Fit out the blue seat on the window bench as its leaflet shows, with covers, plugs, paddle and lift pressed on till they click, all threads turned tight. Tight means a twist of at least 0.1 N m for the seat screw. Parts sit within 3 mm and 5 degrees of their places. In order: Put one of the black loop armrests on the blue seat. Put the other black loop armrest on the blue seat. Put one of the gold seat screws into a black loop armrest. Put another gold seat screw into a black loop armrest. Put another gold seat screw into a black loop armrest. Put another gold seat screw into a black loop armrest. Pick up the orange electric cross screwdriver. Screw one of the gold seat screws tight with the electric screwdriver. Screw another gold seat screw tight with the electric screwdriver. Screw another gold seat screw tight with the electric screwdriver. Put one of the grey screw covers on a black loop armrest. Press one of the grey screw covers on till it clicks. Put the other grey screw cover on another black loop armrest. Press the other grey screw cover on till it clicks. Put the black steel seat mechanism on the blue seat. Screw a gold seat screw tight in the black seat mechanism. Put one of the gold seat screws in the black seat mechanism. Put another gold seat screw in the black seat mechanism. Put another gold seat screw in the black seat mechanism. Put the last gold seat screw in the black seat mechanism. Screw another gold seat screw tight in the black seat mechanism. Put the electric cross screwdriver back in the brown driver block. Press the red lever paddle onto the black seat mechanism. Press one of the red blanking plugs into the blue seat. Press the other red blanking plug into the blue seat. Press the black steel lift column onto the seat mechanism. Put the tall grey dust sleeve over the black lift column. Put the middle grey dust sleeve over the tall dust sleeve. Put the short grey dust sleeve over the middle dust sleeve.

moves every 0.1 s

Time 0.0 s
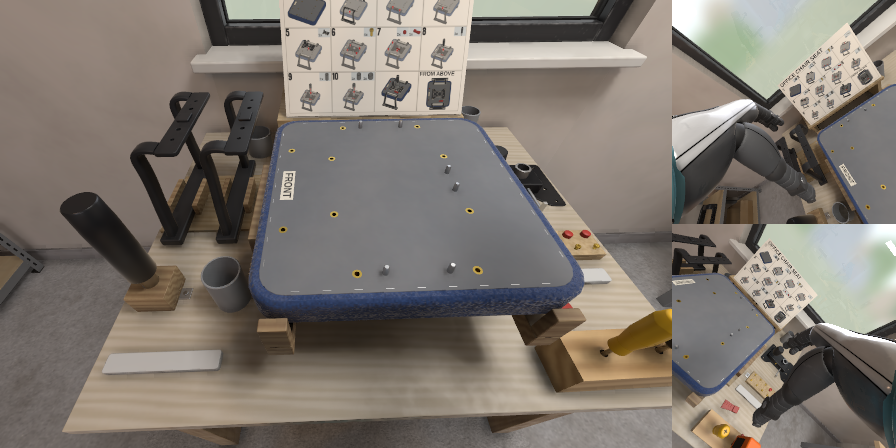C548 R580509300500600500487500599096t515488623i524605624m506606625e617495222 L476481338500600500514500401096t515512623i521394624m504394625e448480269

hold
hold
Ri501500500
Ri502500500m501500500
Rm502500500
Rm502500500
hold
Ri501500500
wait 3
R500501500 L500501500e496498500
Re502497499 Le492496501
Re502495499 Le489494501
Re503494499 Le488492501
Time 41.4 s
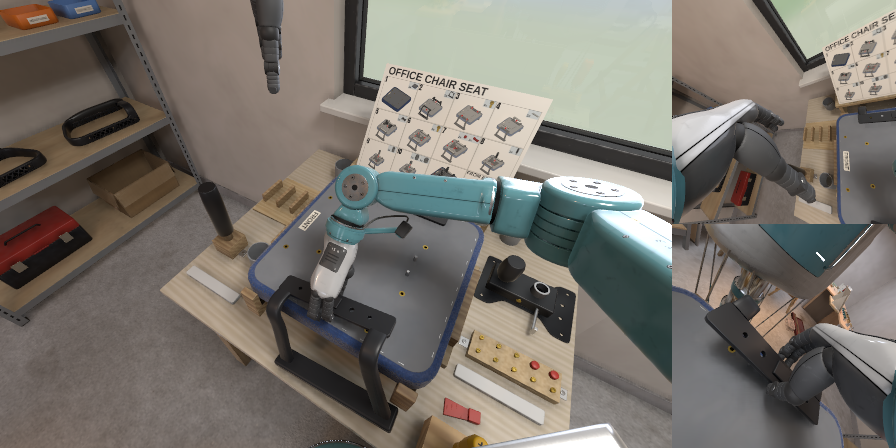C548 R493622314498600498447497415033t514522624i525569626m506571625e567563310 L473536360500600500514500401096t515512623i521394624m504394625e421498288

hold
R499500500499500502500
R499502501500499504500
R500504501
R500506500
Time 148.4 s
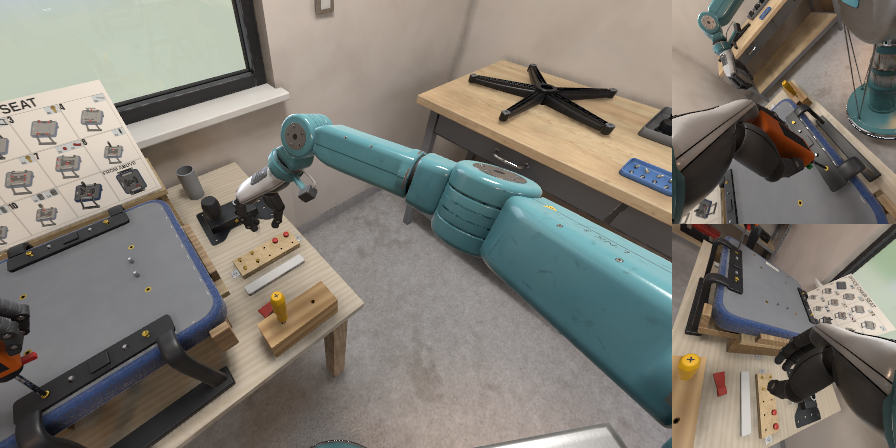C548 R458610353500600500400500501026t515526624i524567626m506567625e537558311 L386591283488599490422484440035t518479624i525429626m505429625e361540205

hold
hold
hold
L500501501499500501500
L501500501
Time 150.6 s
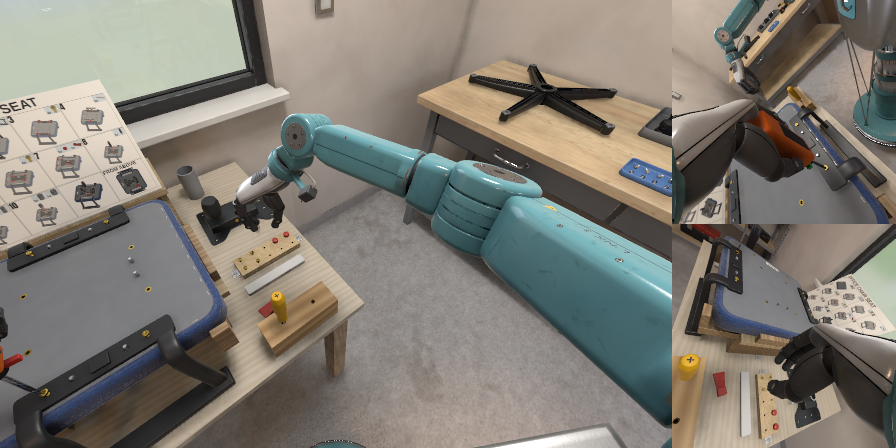C548 R458610353500600500400500501026t515526624i524567626m506567625e537558311 L383588280496600497420495440035t517479624i525429626m505429625e363541199

L494500495
hold
L500500500500500500500
hold
hold
L500495500
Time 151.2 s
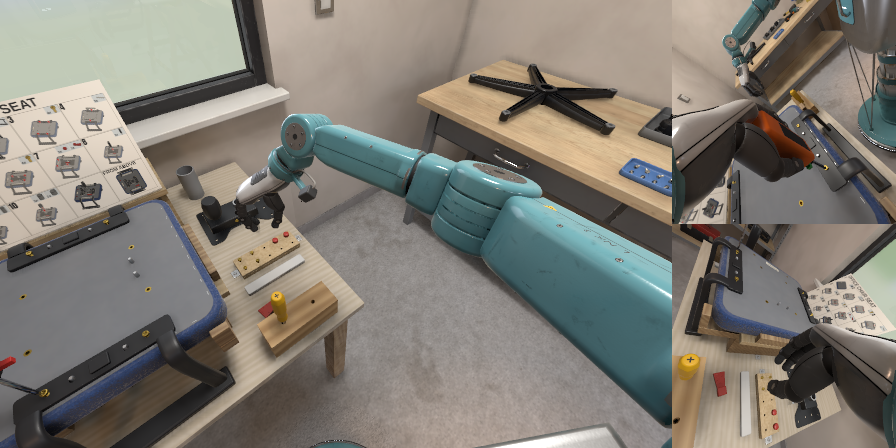C548 R458610353500600500400500501026t515526624i524567626m506567625e537558311 L382588279500600499420500439035t517479624i525429626m505429625e364542197

L500491500
L500492500
hold
hold
hold
L500502500
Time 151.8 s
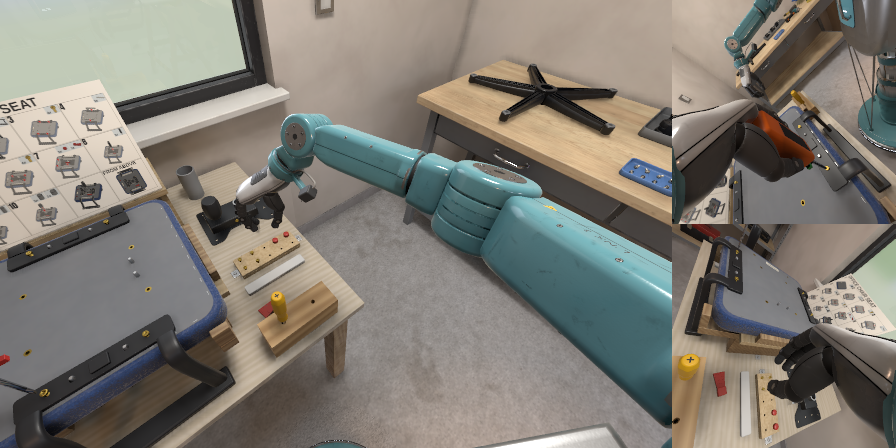C548 R458610353500600500400500501026t515526624i524567626m506567625e537558311 L381586279500600499420500439035t517479624i525429626m505429625e364542197

L500507501
L500511501500499499500
L501513500
L500514499
L499513499
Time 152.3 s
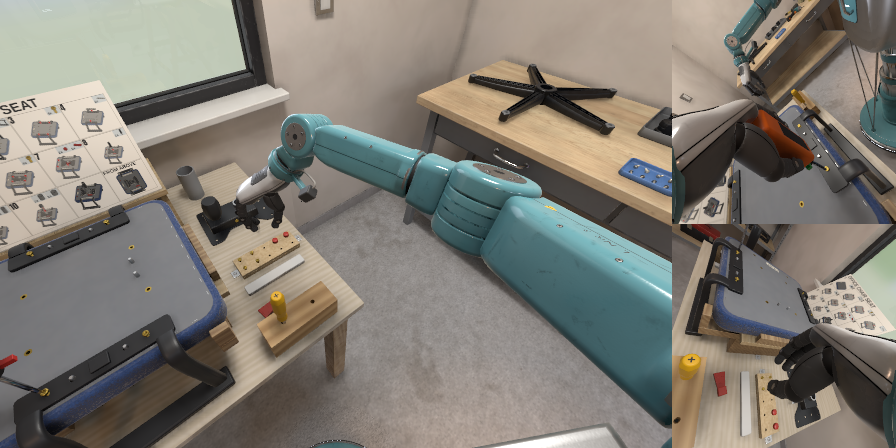C548 R458610353500600500400500501026t515526624i524567626m506567625e537558311 L381589280500600500421500439035t517479624i525429626m505429625e364542197

L498511499
hold
hold
L498510498
L498509499
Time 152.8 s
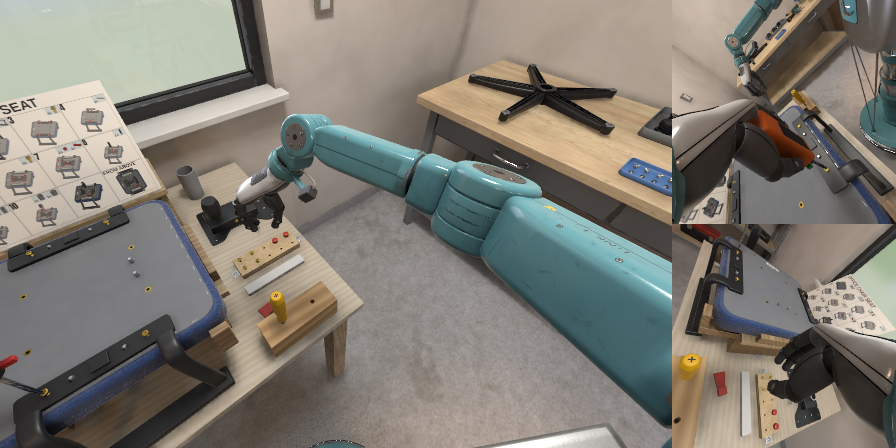C548 R458610353500600500400500501026t515526624i524567626m506567625e537558311 L381589280501600500421501439035t518479624i525429626m505429625e364542197

L499507500
hold
hold
L498506498
hold
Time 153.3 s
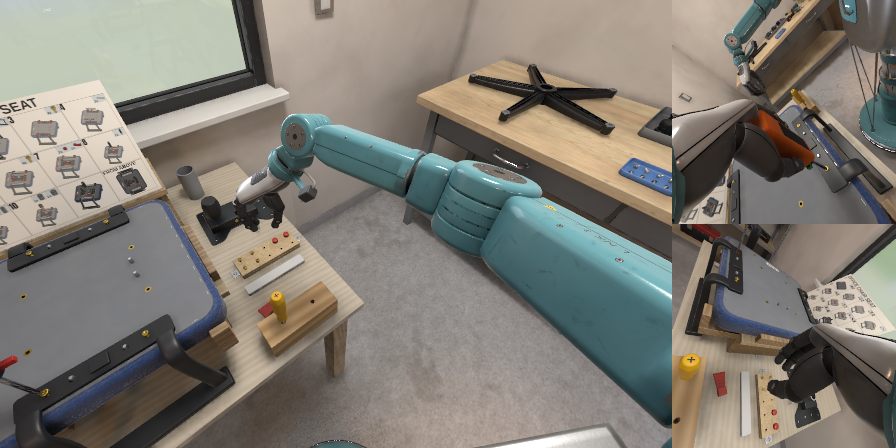C548 R458610353500600500400500501026t515526624i524567626m506567625e537558311 L381589279501600500421500439035t517479624i525429626m505429625e364541197

hold
L500506499
hold
L498506499
hold
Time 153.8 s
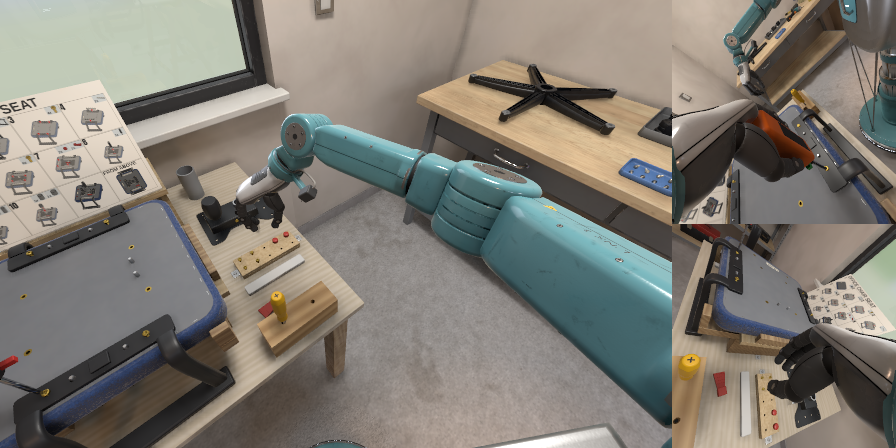C548 R458610353500600500400500501026t515526624i524567626m506567625e537558311 L381589279501600500421500439035t517479624i525429626m505429625e364541197

L500506499
hold
L499506499
hold
L500506500
